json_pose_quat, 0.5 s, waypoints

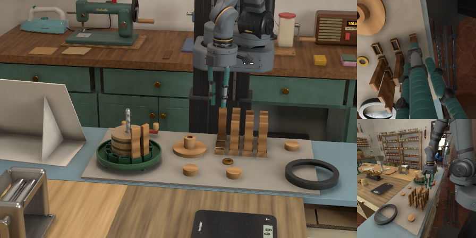R 354 17 149, 0 0 -100, -87 -49 0, 32. Camera 2239 97 894, -91 -11 -40, -12 99 1
{"arm": {"position": [0.354, 0.017, 0.149], "rotation": [0.000, 0.864, -0.504, 0.001], "gripper": 0.032}}

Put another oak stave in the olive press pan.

{"arm": {"position": [0.355, 0.018, 0.123], "rotation": [-0.003, 0.864, -0.504, 0.000], "gripper": 0.009}}
